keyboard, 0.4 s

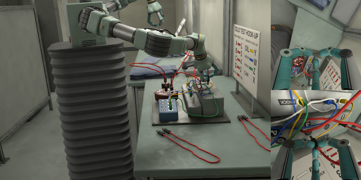R 339 393 1398, 32 84 44, 50 -55 67, 11, tips 0 -12 131, 13 6 132, -13 6 132. L 143 154 1881, 24 97 8, 63 -22 74, 22, tips 0 19 133, 17 -9 133, -16 -10 133. Base. Camera 561, -2 29 96, 100 8 0

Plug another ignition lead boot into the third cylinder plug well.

R> a2 f15 w1 k1 j1 x11
